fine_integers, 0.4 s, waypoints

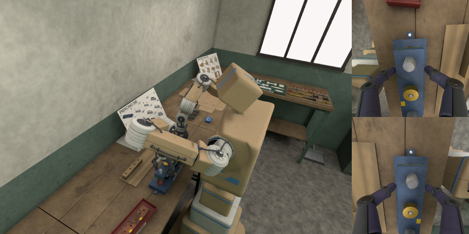R 305 -3 97, -2 -1 -100, -100 -6 2, 62, tips 0 -39 145, 0 39 146. L 289 208 97, -1 0 -100, 100 7 -1, 61, tips 0 39 146, 0 -39 146. Base. Camera -93 849 938, 39 -74 -55, -86 -50 7
30529,-261,9695,22781,-21382,-135,6179,0,-3944,14542,0,3895,14644,28929,20788,9742,-21391,-22931,165,6141,0,3935,14565,0,-3866,14620,0,0,0

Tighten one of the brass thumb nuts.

30132,-244,16164,26403,-17534,-456,6208,0,-3960,14549,0,3873,14645,29404,20771,16280,-17273,-26246,59,6195,0,3955,14572,0,-3928,14624,-7,8,4
